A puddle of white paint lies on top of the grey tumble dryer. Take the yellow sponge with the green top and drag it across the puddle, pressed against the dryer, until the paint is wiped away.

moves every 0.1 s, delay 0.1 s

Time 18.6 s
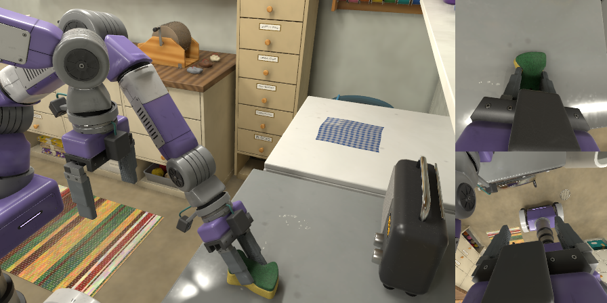C530 R452591371500600500460500408094e383512350 L513633366550578462443496418039e439536419

L495489489
L493496485
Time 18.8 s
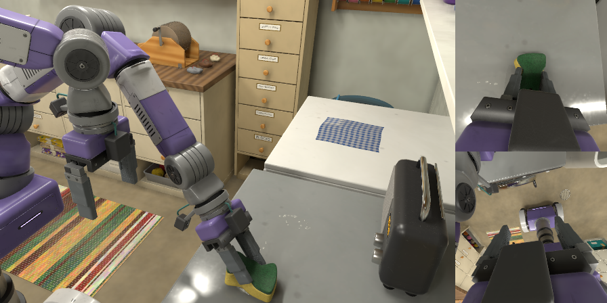C530 R452591371500600500460500408094e383512350 L512630364550578462443496418039e438534418

L494508487
L497515493
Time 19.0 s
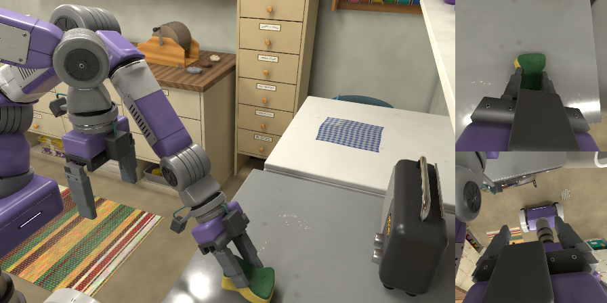C530 R452591371500600500460500408094e383512350 L511630361550578462443496418039e437534416

L499512498
hold
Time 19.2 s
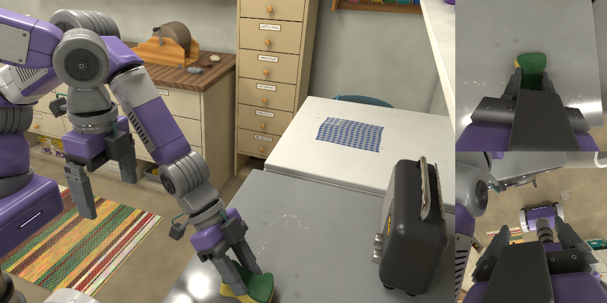C530 R452591371500600500460500408094e383512350 L511633360550577461443496418040e437536413

L499505500
hold
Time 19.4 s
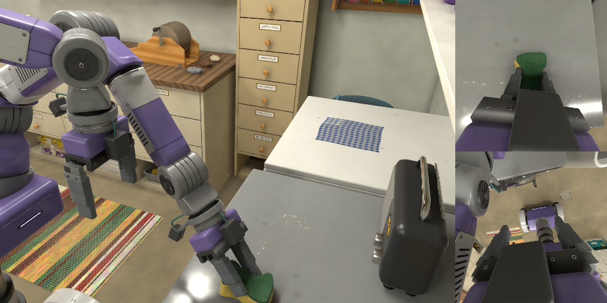C530 R452591371500600500460500408094e383512350 L511633360550577461443496418040e437536413

hold
hold
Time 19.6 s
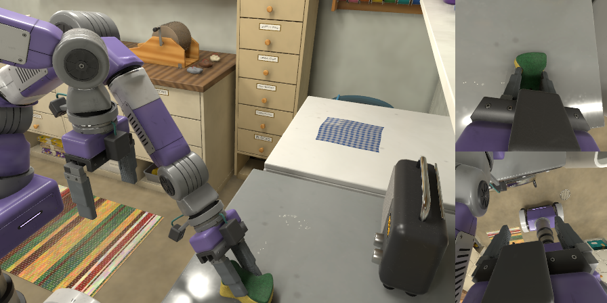C530 R452591371500600500460500408094e383512350 L511633360550577461443496418040e437536413

hold
hold
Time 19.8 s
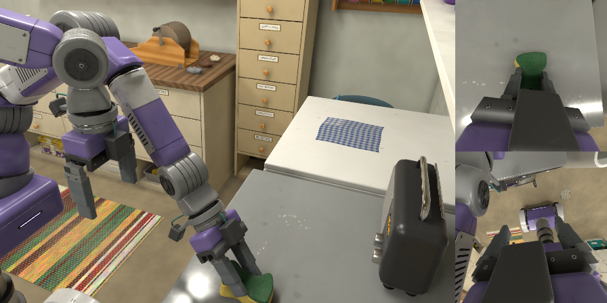C530 R452591371500600500460500408094e383512350 L511633360550577461443496418040e437536413

hold
hold
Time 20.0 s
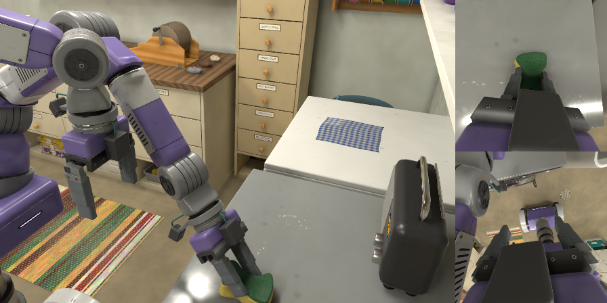C530 R452591371500600500460500408094e383512350 L511633360550577461443496418040e437536413

L500504500
hold
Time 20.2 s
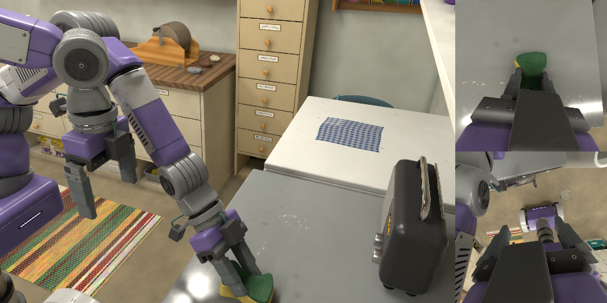C530 R452591371500600500460500408094e383512350 L511633360550577461443496418040e437536413

hold
hold
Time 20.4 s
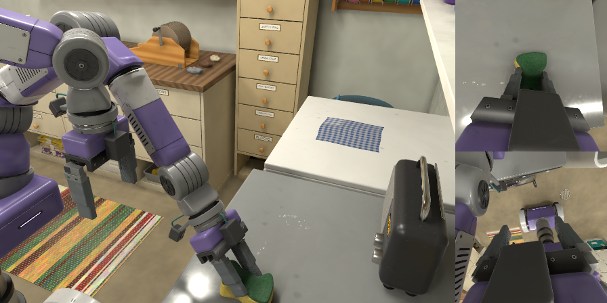C530 R452591371500600500460500408094e383512350 L511633360550577461443496418040e437536413

hold
L499504499
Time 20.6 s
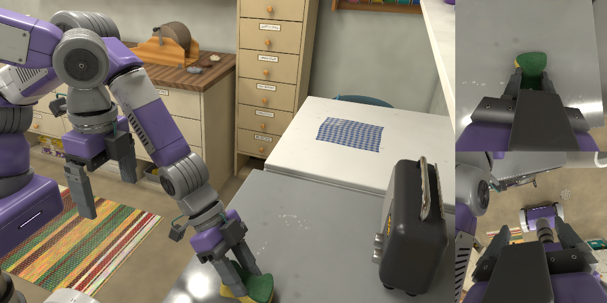C530 R452591371500600500460500408094e383512350 L511633360550577461443496418040e437536413

L498504498
L497504497
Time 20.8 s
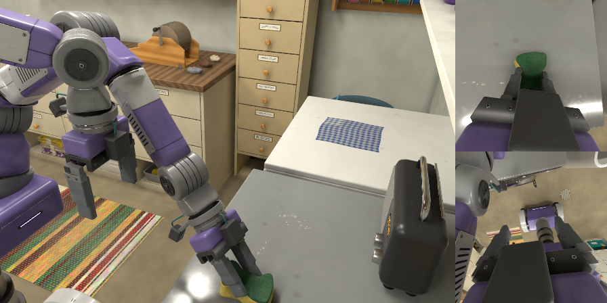C530 R452591371500600500460500408094e383512350 L511633360550577461443496418040e437536413

L496503497
L494503498
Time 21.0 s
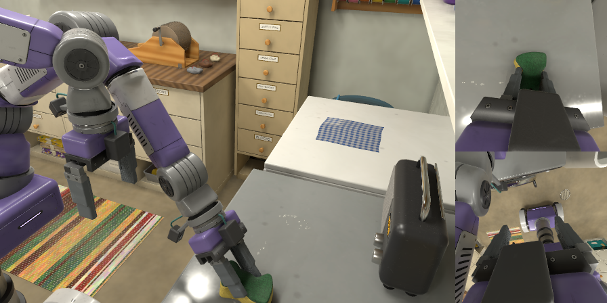C530 R452591371500600500460500408094e383512350 L510633359550577462443496418040e437535412

L492503500e499497502
L492504503e500498505
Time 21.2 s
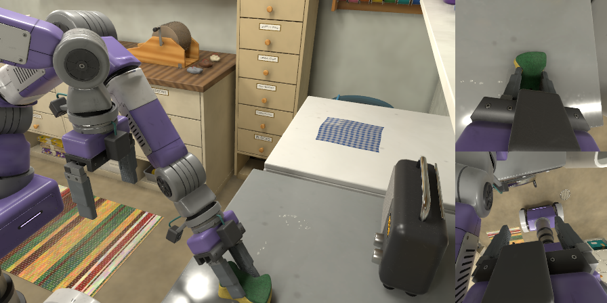C530 R452591371500600500460500408094e383512350 L509633359551577461443496418040e436535412

L493504506
L496504508
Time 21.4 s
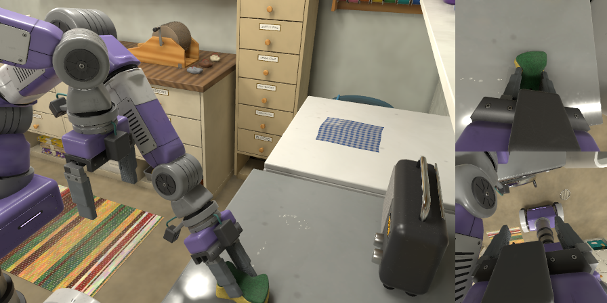C530 R452591371500600500460500408094e383512350 L508633360551577461443496418040e436534413

L501503510
L506504517
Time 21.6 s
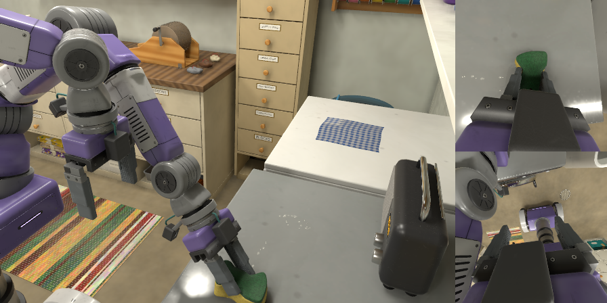C530 R452591370500600500460500408094e383512350 L508633361550577461443496418039e437534415

L510504524
L513504530
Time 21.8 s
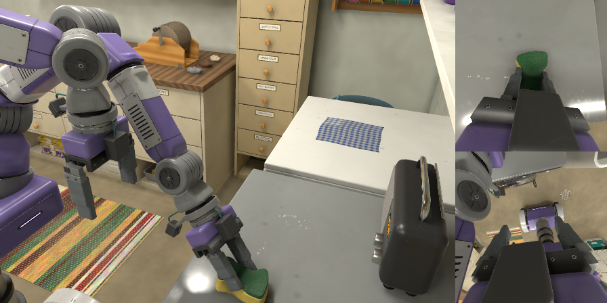C530 R452591370500600500460500408094e382512350 L510633366550577461443496418040e438534419

L517503534
L520503535
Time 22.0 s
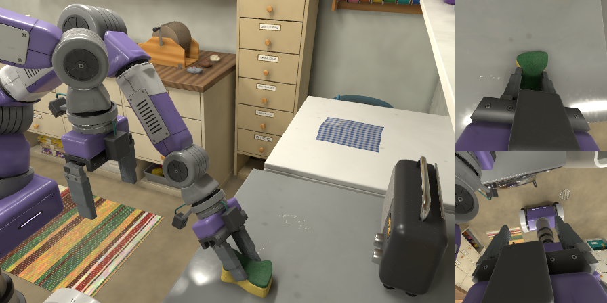C530 R452591371500600500460500408094e382512350 L512633370550577461443496418040e439535422

L521504534
L523504533
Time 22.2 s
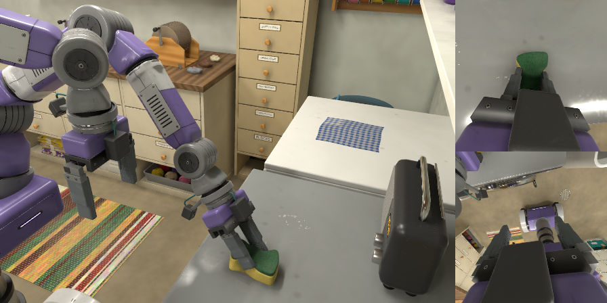C530 R452591371500600500460500408094e382512350 L517633379550577461443495418040e442537431

L525504531
L527504529
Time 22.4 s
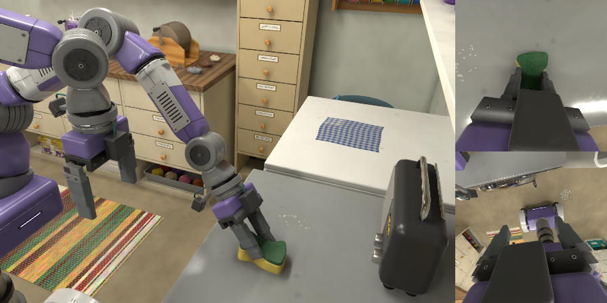C530 R452591371500600500460500408094e382512350 L523633385550577461443495418040e443540436

L528504528
L529504528
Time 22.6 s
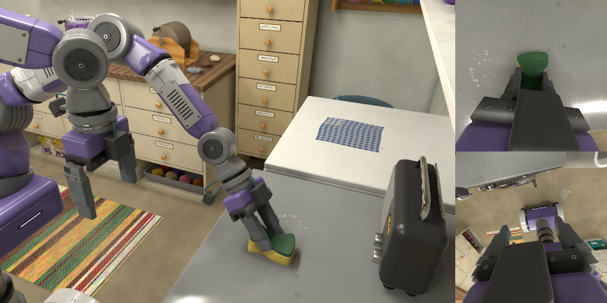C530 R452591371500600500460500408094e382512350 L528633390550577461443495418040e445544440

L529504528
L524503528
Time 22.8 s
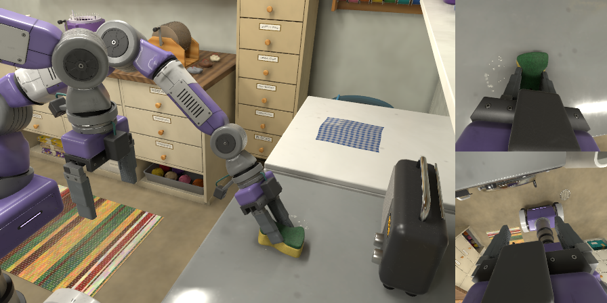C530 R452591371500600500460500408094e382512350 L533633394550577461443495418040e446546442

L517504527
L511504526
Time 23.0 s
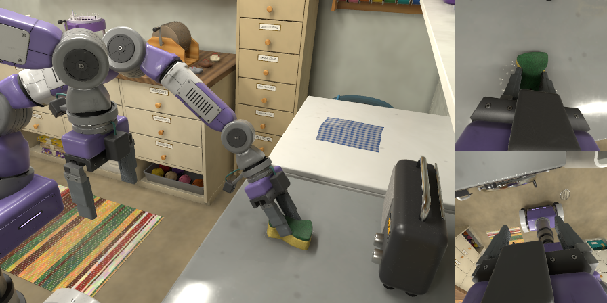C530 R452591371500600500460500408094e382512350 L538633400550577461443495418040e448551446

L507504524
L505504523
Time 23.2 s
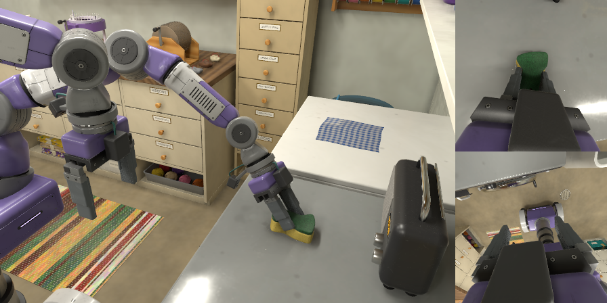C530 R452591370500600500460500408094e382512350 L539633405550577461443495418040e448553449

L504504520
L504504518
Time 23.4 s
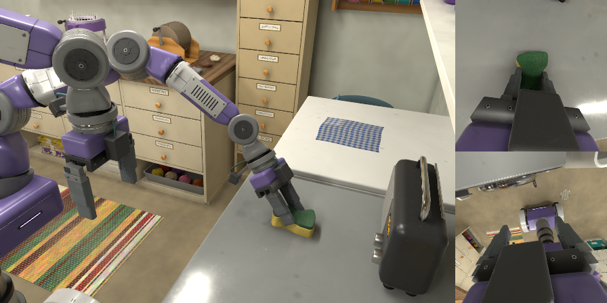C530 R452591370500600500460500408094e382512350 L540633408550577461443495418040e447554451

L504504516
L504504515
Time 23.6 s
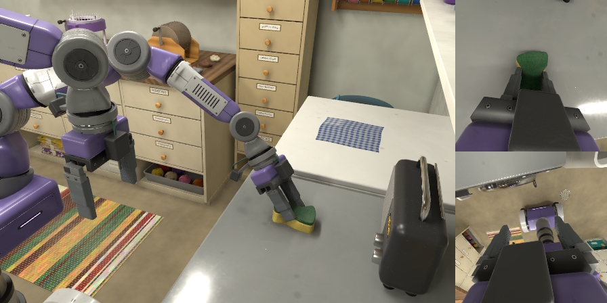C530 R452591370500600500460500408094e382512350 L541633411550577461443495418040e447554453

L504504514
L504504513
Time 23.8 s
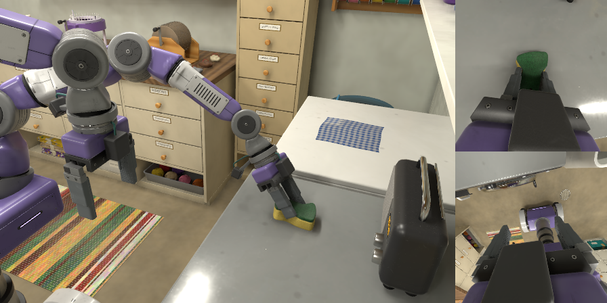C530 R452591370500600500460500408094e382512350 L542633414550577461443495418040e447555454

L503504512
L503504512
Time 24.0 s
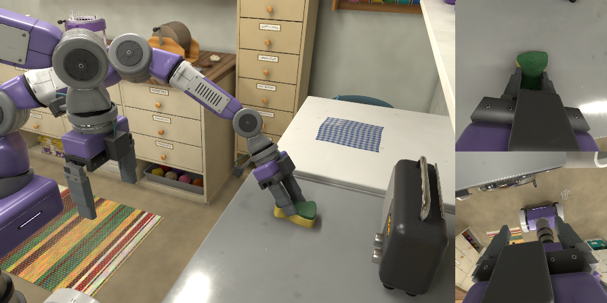C530 R452591370500600500460500408094e383512350 L542633415550577461443495418040e447556455

L503504511
hold
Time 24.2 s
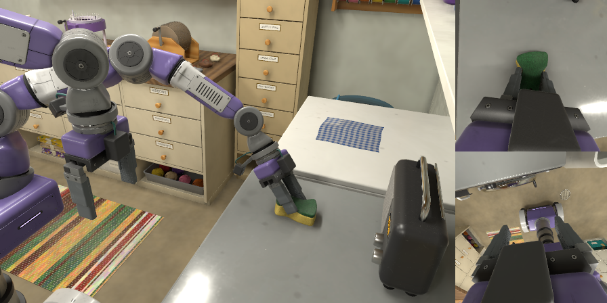C530 R452591370500600500460500408094e382512350 L543633417550577461443495418040e447556455

hold
hold
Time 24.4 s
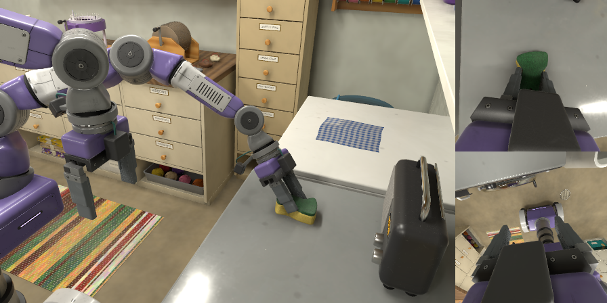C530 R452591370500600500460500408094e383512350 L543633417550577461443495418040e447557456

hold
hold
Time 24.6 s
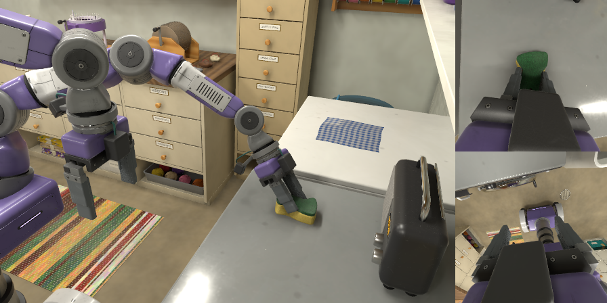C530 R452591370500600500460500408094e383512350 L543633417550577461443495418040e447557456

hold
hold
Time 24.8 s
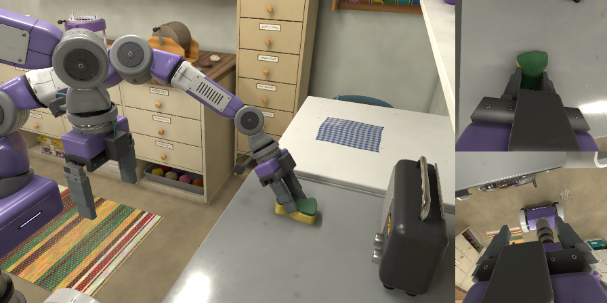C530 R452591370500600500460500408094e383512350 L543633417550577461443495418040e447557456

L499504501
L497505498
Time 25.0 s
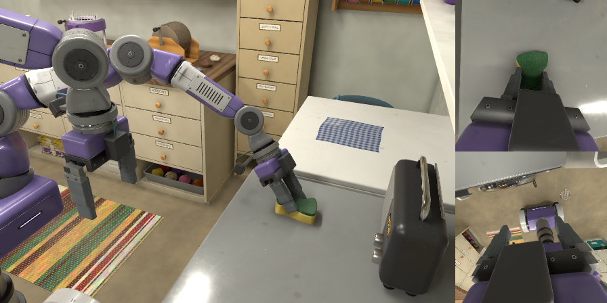C530 R452591370500600500460500408094e383512350 L543633417550577461443495418040e447557456

L493505493
L488505487
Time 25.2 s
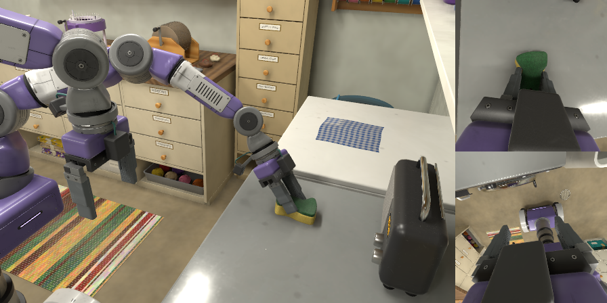C530 R452591371500600500460500408094e383512350 L542634417550577461443496418040e447556455

L484504480
L482504476
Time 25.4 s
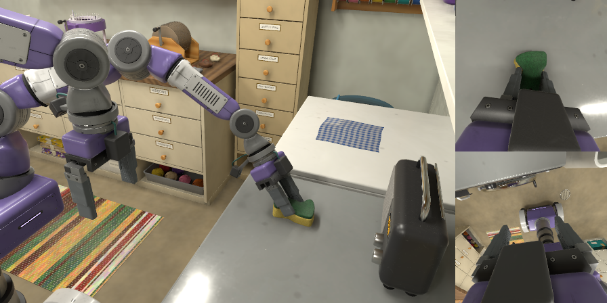C530 R452591371500600500460500408094e383512350 L539634413551577462444496418040e446553454

L481504474
L482504474
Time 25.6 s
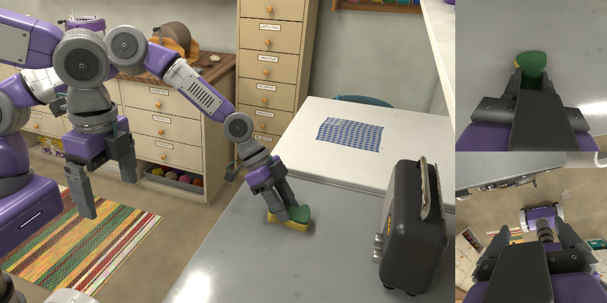C530 R452591371500600500460500408094e383512350 L536634408551577462444496418040e446549452

L483504473
L484504473
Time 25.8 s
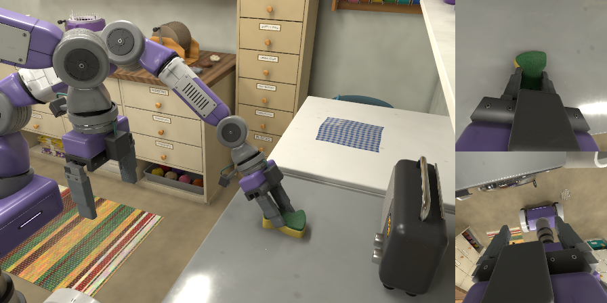C530 R452591371500600500460500408094e383512350 L533634402551577462444497418040e445547449

L484504472
L485504473
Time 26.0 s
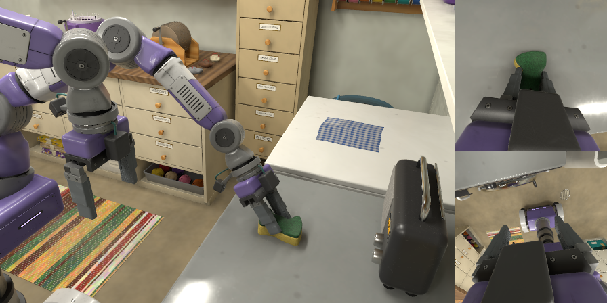C530 R452591371500600500460500408094e383512350 L530634398551577462444497418040e445546447

L487504476
L489504480
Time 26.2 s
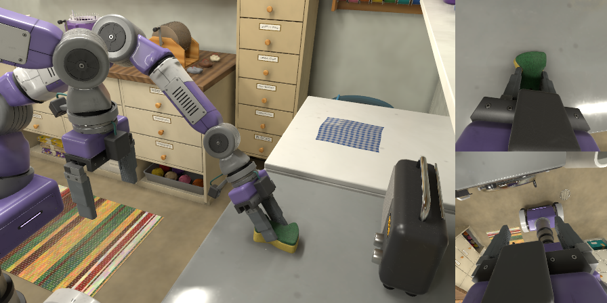C530 R452591371500600500460500408094e383512350 L528634393551577462444497418040e445543443

L491504483
L492504486
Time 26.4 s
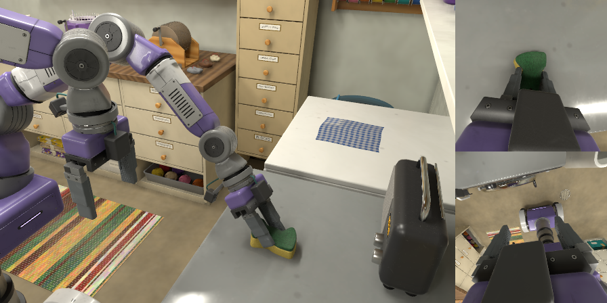C530 R452591371500600500460500408094e383512350 L526634390551577462444496418040e444542440

L493504488
L493504489
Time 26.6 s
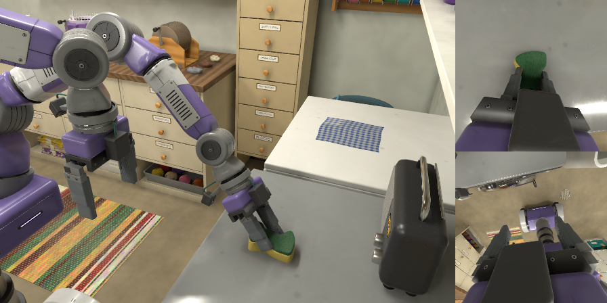C530 R452591371500600500460500408094e383512350 L525634387551577462444496418040e444541437

L494504489
L494504490
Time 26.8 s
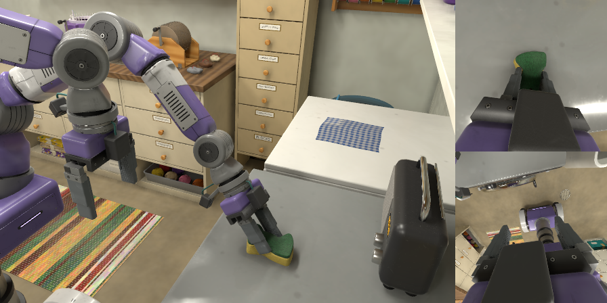C530 R452591371500600500460500408094e383512350 L524634385551577462444497418040e444541436

L494504490
L494504491
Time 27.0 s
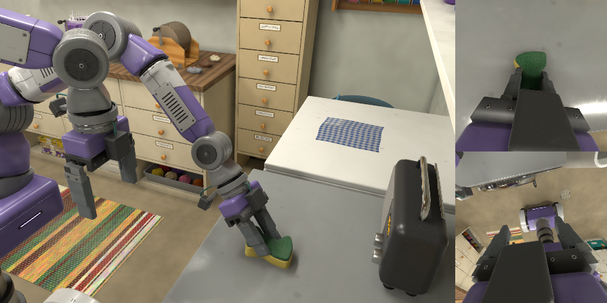C530 R452591371500600500460500408094e383512350 L523634383551577462444496418040e443540434

hold
L498504497
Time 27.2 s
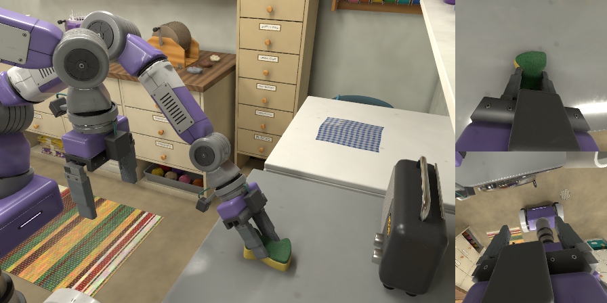C530 R452591371500600500460500408094e383512350 L522634382551577462443496418040e443540433

hold
hold
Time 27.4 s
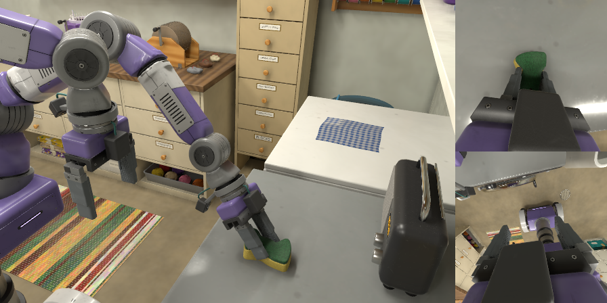C530 R452591371500600500460500408094e383512350 L522634382551577462443496418040e443540433

L498493498
L500484501500498501500
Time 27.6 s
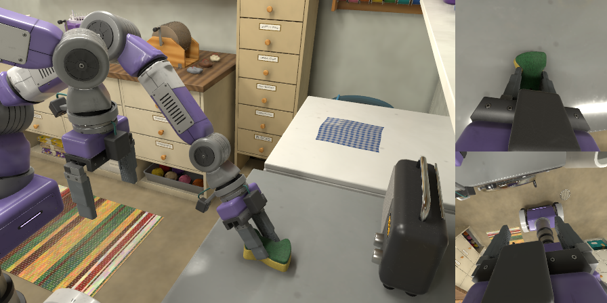C530 R452591371500600500460500408094e383512350 L522633382550578462443496418039e443539433

L510481515500488501500
L521483531500477500500
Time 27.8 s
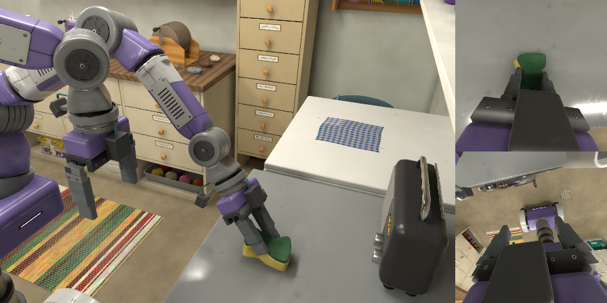C530 R452591371500600500460500408094e383512350 L523629384552578466450496414039e441536431

L528489540500471500500
L529496544500469500500
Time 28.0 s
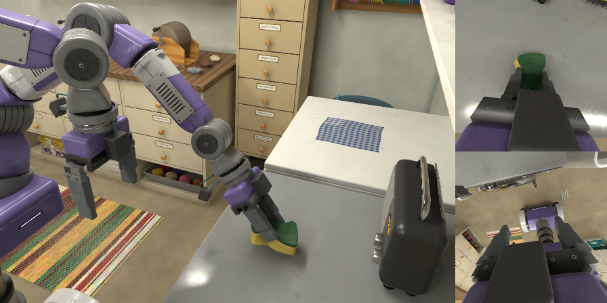C530 R452591371500600500460500408094e383512350 L528626390557578474463496407039e440535428

L530499545500467500500
L530499545501467500500
